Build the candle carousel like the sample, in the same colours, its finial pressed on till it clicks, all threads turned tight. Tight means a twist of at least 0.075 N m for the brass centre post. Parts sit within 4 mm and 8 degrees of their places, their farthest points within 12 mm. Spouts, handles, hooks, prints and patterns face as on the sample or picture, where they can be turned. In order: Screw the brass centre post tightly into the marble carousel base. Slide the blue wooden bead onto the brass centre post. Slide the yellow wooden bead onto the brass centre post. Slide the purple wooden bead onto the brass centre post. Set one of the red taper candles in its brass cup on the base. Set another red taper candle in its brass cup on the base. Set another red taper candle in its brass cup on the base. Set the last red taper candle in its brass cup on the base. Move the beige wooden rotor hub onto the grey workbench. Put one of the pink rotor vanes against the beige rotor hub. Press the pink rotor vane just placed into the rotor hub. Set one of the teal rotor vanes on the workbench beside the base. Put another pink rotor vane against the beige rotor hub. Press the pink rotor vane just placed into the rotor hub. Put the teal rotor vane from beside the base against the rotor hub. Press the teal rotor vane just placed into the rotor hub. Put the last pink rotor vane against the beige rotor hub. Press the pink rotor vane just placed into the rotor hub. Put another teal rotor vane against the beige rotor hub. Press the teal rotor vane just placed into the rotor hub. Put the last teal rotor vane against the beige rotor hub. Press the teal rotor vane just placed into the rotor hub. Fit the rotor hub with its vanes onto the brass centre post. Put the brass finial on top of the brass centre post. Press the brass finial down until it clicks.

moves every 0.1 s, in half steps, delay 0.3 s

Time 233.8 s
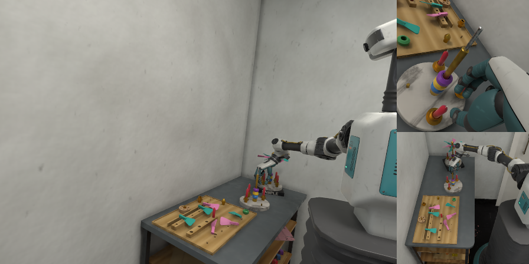C506 R606601581496599485401495491022t515528624i524565625m506566625r490541565l479539559e656536520

R402494445507490500500
R404498441507494500500
R409502437506496501500
R411504436506500501500
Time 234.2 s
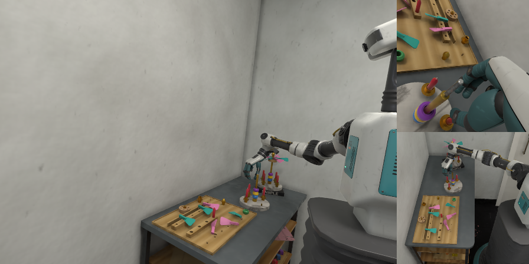C506 R587596577500599489403497476023t515528624i524565625m506566625r490540566l479539559e645542519

R413508433
R413510428504504499500
R416512426506504501500
R422514424504506502500
